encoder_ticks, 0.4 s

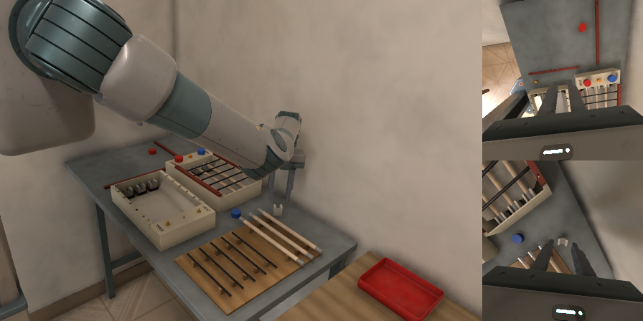R joints 52 5 -55 51 43 -86 -15, 705 -69 65, -1 0 -100, 78 -63 -1, 46. L joints 30 64 -38 117 -113 95 -49, 478 419 220, 0 0 -100, 100 1 0, 25. Torso joints 920. Base. Camera -103 -767 725, 60 66 -45, 76 -65 5
2636,2101,1421,2624,2533,1074,1875,46,2393,2772,1612,3378,767,3132,1492,25,920,0,0,2048

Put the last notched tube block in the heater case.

2631,2095,1419,2603,2529,1094,1867,46,2393,2772,1612,3377,767,3131,1491,25,920,0,0,2048
